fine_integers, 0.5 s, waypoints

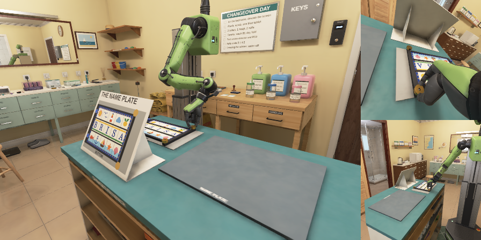R 301 -453 35, 10 -6 -99, -53 -85 0, 9, tips 8 29 123, 16 62 125, 6 44 66, -10 41 57. Base. Camera 870 -1152 367, -65 69 -32, 74 67 -3
30106,-45312,3473,29839,-8538,1804,862,811,2939,12317,1631,6237,12500,624,4366,6567,-978,4104,5729,0,0,0

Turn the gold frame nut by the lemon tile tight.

30040,-45170,3454,29840,-8537,1777,1501,721,2440,12325,1652,6726,12526,623,4368,6689,-979,3995,5848,13,0,9
